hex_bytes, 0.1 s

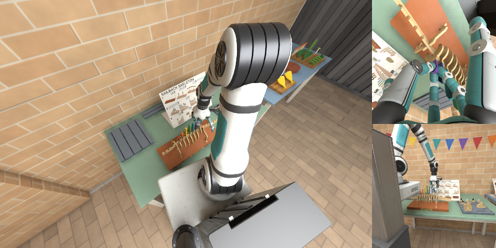R 86 697 487, -2 100 0, -82 -1 -57, 3, tips 0 -9 146, 93 -30 144, 6 8 147, -6 8 146, -96 -31 142. Base. Camera 913, 0 83 56, 100 0 0

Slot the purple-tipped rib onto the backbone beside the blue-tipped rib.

8007FF81F800800800FFF800800800800800800800800800800800800800800800800800800
